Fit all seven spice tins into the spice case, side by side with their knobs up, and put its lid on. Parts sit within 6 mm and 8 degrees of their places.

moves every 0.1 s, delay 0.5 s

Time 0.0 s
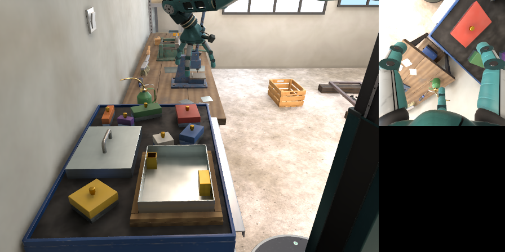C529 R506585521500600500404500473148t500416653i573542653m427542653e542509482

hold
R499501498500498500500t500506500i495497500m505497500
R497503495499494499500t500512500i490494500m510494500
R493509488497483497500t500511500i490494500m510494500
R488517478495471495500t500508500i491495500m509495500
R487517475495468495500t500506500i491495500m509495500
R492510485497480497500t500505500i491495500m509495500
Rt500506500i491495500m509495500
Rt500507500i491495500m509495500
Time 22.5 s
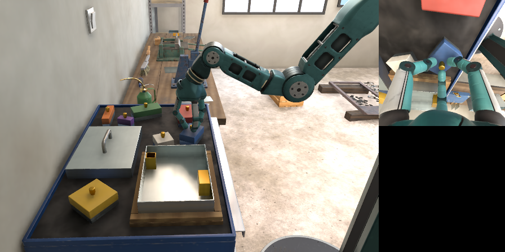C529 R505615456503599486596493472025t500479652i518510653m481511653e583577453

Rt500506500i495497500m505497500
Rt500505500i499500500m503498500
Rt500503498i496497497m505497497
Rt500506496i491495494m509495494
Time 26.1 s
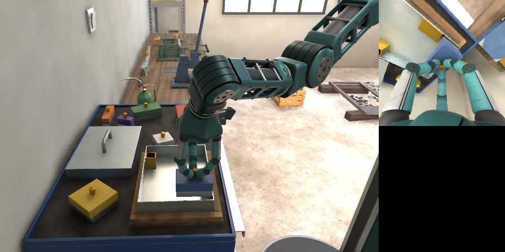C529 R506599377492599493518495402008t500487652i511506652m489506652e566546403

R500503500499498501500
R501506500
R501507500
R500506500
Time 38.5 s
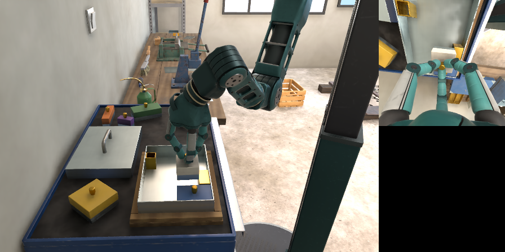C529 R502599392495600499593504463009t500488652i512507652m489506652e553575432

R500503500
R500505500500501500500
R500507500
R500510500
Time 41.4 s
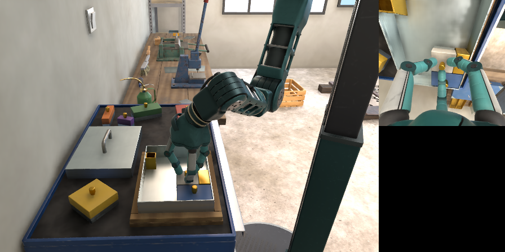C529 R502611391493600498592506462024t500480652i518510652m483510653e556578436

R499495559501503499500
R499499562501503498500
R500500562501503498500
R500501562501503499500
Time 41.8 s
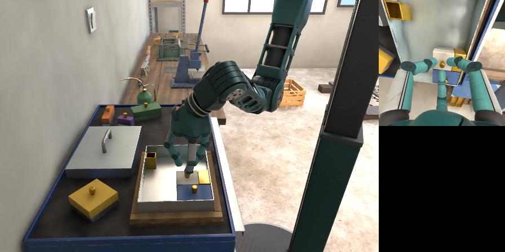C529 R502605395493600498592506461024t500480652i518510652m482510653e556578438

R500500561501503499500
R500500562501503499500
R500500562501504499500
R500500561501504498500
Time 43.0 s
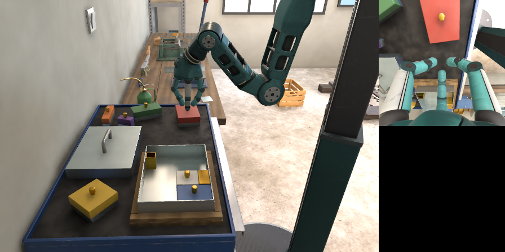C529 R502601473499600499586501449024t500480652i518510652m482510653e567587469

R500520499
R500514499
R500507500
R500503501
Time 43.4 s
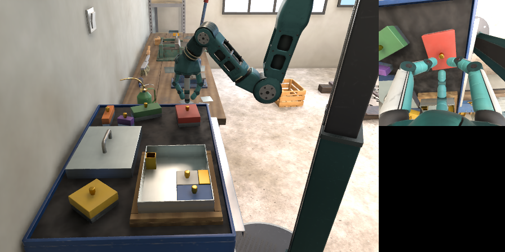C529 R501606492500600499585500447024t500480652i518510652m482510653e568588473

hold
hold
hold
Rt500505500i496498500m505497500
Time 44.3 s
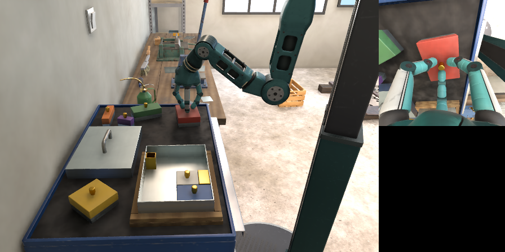C529 R502615493500600500584500447024t500480652i518510652m482510653e574588472

Rt500499499i496498500m500500499
Rt500505498i496498498m507496497
Rt500510497i493496496m511493495
Ri493496495m512493494
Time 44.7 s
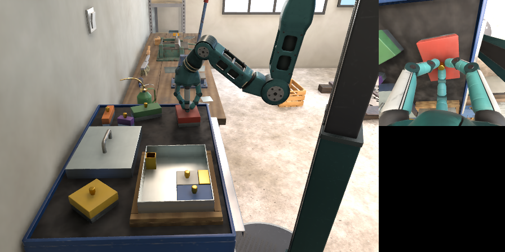C529 R501615493500600500584500447012t500486653i513508652m488507653e574588472

R499496497
R499488492
R497474481500501501500
R494459464500501502500
R492455450500501504500t500509495i492495495m512493493
R491461441499502505500t500510495i490494495m513492493
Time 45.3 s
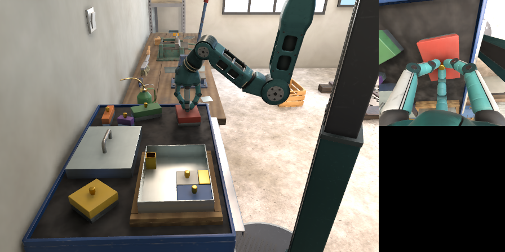C529 R501615493500600500584500447009t500487653i511506652m489507653e574588472

R491473437498502504500t500511495i489494494m514491492
R491486437497501503500m514491492
R490495438497501503500m514491492
R490497438497501503500m514491492
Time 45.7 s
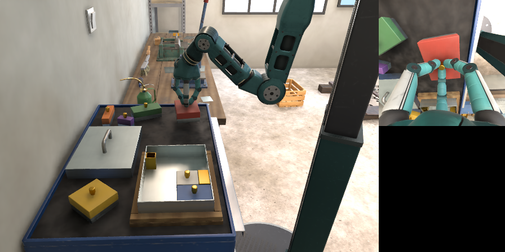C529 R500604484498600500584502446009t500488653i511506652m489507653e568588471

R491497438496501502500
R491497438496502502500
R490498438496502501500
R490499438497501500500
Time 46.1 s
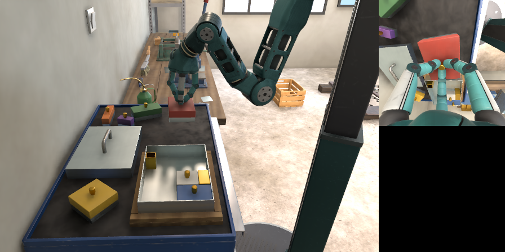C529 R496592458491600499582507444008t500488653i511506652m489506653e557585463

R490499439498501499500
R490500438499501497500
R490505441501501495500
R491513445503501494500
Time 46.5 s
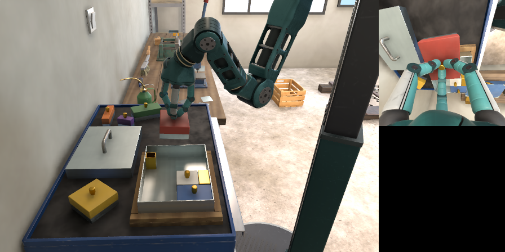C529 R492591431487599495581507441008t500488653i511506652m489506653e552581451

R493516457503501494500
R495515475503500494500
R498510490502500496500
R499504498
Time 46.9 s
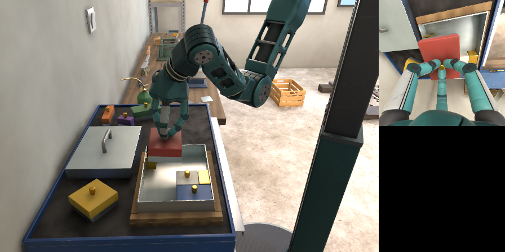C529 R487591403490599493580504440008t500488653i511506652m489506653e545573435

Rm514491492
Rm514491492
Rm514491492
R500500500500500501500m514491492
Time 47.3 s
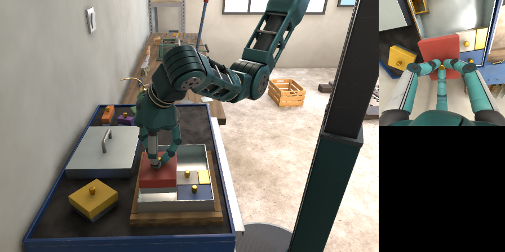C529 R485598385499600499579500439008t500488653i511506652m489506653e539561423

R500500501499499504500m513491492
R501500502499499504500m513491492
R501502502m513490492
R500503500m514490492
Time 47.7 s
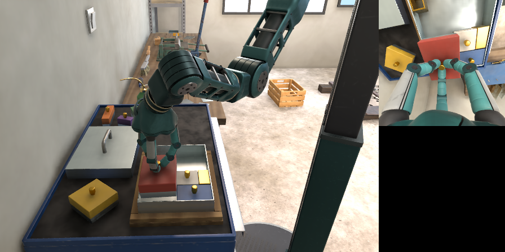C529 R485599384500600499579500439008t500488653i511506652m489506653e539560422

R500506500m513490492
R500507500m513490492
R500507500m513490491
R500504500m513490491
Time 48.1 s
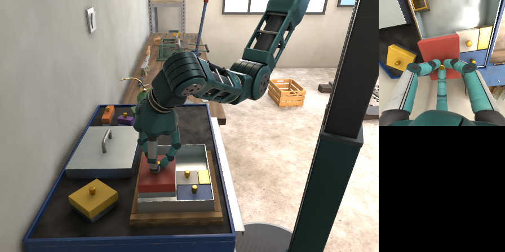C529 R484599384496600499579502439008t500488653i511506652m489506653e541562423

Rm513490491
Rm513490492
Rm513490492
Rm513490492
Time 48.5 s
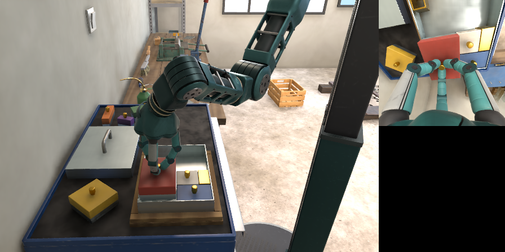C529 R484601384496600499579502439008t500488653i511506652m489506653e541563424

R500502500m513490492
R500505500t499511494m513490492
R501510500m513490492
R501514500m513490492
R500514499m513490492
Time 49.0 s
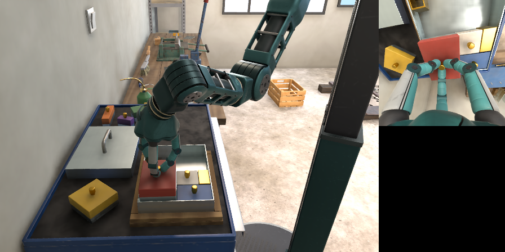C529 R484603384496600499579502439008t500488653i511506652m489506653e541563424

R500511499m513490492
R500508499m513490492
R500505500m513490492
R500502500t499511495m513490492
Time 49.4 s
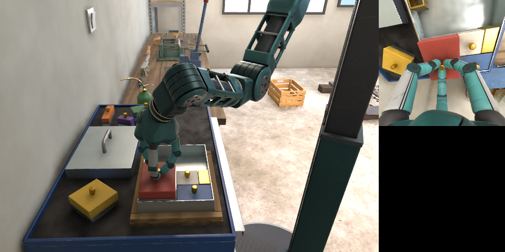C529 R484605384496600499579502439008t500488653i511506652m489506653e541564424

Rt499511495m513490492
Rt499511495i489495494m513490492
Rt499511494m513490492
Rt499511494m513490492
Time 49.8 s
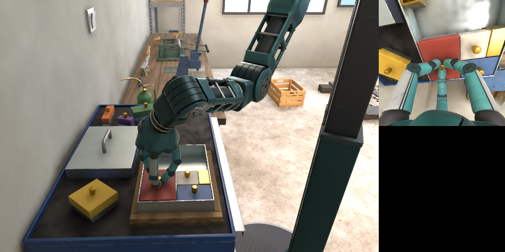C529 R484611384496600499579502439008t500488653i511506652m489506653e542564424

Rt500505497i495497497m507495496
Rt500500501i499500500m501500500
Rt500499500i501500500m499500500
Rt500499500i501501500m499501500
Rt500498499i502501499m498501499
Rt500498499i502501499m498501499
Rt500493499i506504500m494503499
Rt500494500i505503501m495503500
Rm497502500
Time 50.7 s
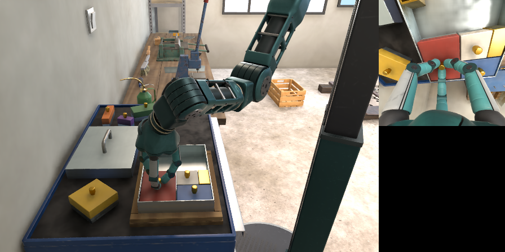C529 R484611384496600498579502439012t500486653i512507652m487507654e542564424

Rt500499500
R500496501
R499488503500501500500
R495481512500504500500
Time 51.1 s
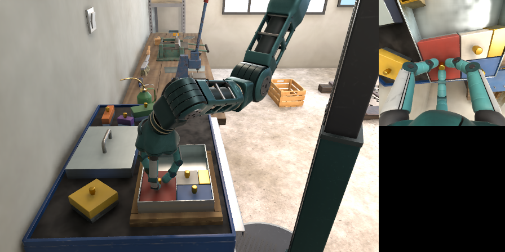C529 R484611384496600499579502439021t500481652i516509652m484509652e542564424

R489476526500508500500
R483480541500513500500
R479490551500516499500
R477498557500517499500
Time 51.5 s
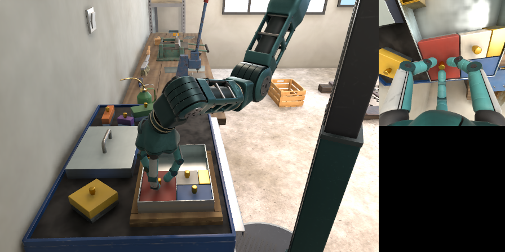C529 R484610384496600499579502439025t500479652i518510652m482510653e542564424

R476500557500518500500
R476500557500518501500
R477500557500518501500
R477500557500518500500
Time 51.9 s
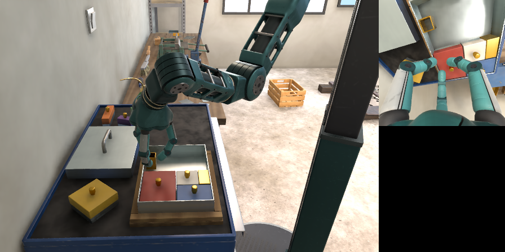C529 R479601397495600499569502428025t500479652i518510652m482510653e539565428

R476499557500518500500
R476500557500518499500
R476500557500518499500
R476500557500518498500
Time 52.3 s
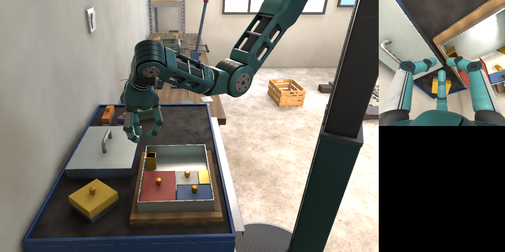C529 R468601422495600499548501412025t500479652i518510652m482510653e533567439

R476500556500518498500
R478502552500517498500
R482506545500514499500
R487513532500510500500
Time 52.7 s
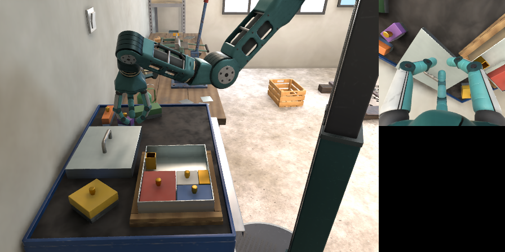C529 R458601447496600499522500402025t500479652i518510652m482510653e525565450

R494519516500505500500
R498521505501502500500
R499521501
R500517499
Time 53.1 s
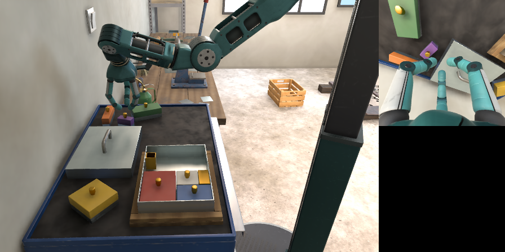C529 R448602471500600499496499400025t500479652i518510652m482510653e513556461

R500510499
R500505500
hold
hold
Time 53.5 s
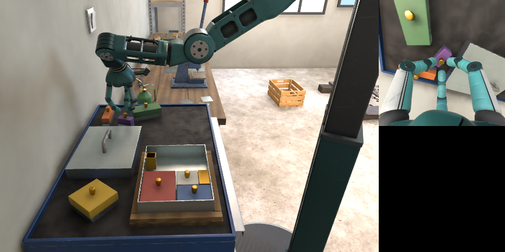C529 R446610478500600500488500401025t500479652i518510652m482510653e509552465

hold
Rt500504500i496498500m505497500
hold
Rt500505500i496498500m505497500
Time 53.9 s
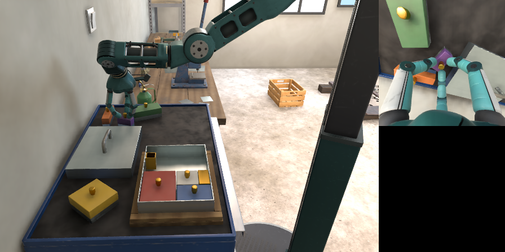C529 R446614478500600500488500401025t500479652i518510652m482510653e509551465

Rt500504500i496498500m505497500
Rt500504500i496498500m505497500
Rt500505500i496498500m505497499
Rt500499500i495497500m501500499
Rt500503498i496497497m506497496
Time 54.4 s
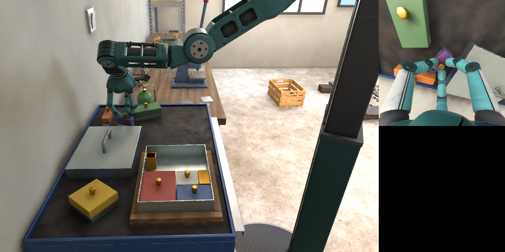C529 R446614478500600500488500401018t500482652i515509652m486508653e509551465

Rt500507496i492495494m510494494
hold
R501496498500499500500i493496496
R502488495500497500500
R506475487500490500500
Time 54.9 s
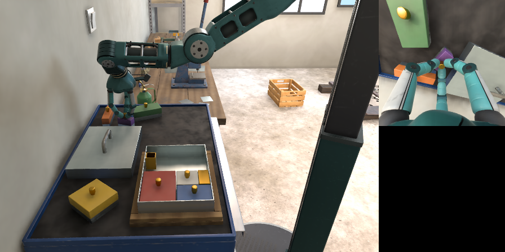C529 R446614478500600500488500401011t500486653i512507653m489507653e509551465

R511461476500481500500
R515457466500474500500
R518462460500470500500t500509496i491494495m510493494
R519475458500469499500i490494494m512493493
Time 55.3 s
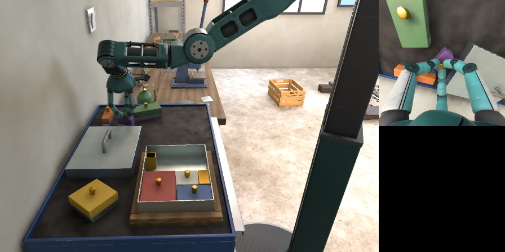C529 R446614477500600500489500401009t500486652i511506652m490506652e510552465

R518489458500468499500t500510495i489493494m512492493
R517498458500468499500i489493494m512492493
R517500458500469500500t500507497i493496496m508494496
R518500458500468500500m508494496
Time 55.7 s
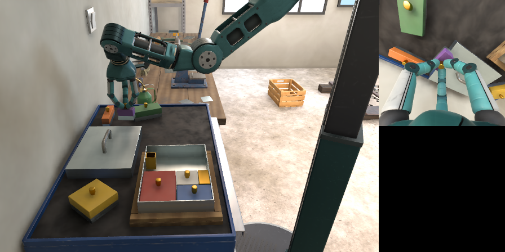C529 R450599468499600500515500401009t500486652i511506652m490506652e516559460

R518500458500468500500m508494496
R518500458499469500500i493495496m508494495
R518500459499469499500i493495496m509493495
R518500459499468499500i493495496m509493495
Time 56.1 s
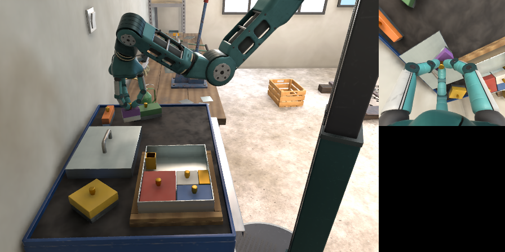C529 R458593449500600500558500419008t500486652i510506652m490506652e524565453

R518500459499468500500i493495496m509493495
R517504460499470500500t500508496i493495496m509493495
R516510463500473500500t500509496i491494495m510493494
R512513471500479500500t500508496i493495496m508493495
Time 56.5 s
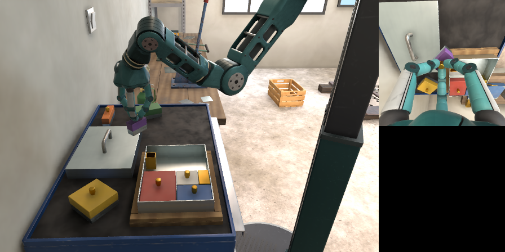C529 R465593431500600500589500455009t500486652i511506652m490506653e532570447

R507512483499487500500t500509496i492494495m510493494
R503508493499494500500t500510495i490493494m511492493
Rt500509496i492494495m510492494
R500501500499500500500t500507496i494495496m508494495
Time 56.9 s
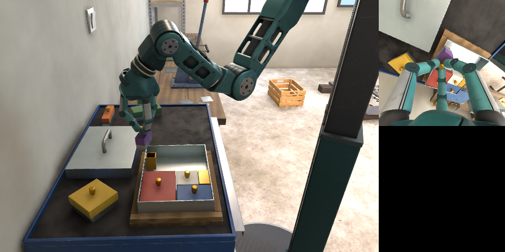C529 R473593413500600500600500501009t500486652i511506652m490506653e537572443

Ri494495496m507493495
Ri493495496m507493495
R501500500499500500500t500507497i493495497m507493496
R502500501497499500500i494495497m507493496
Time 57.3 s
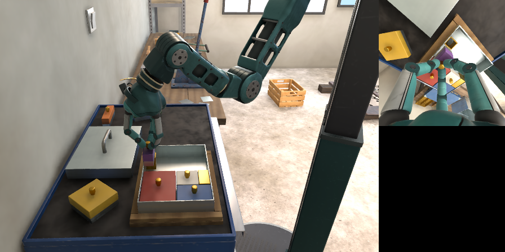C529 R477598404500600501597500524008t500486652i511506652m490506653e540573442

R502501501497499500500i493495496m507493496
R501502501498500500500i494495496m508493495
R500504500i494495496m508493495
R499506500i494495496m508493495
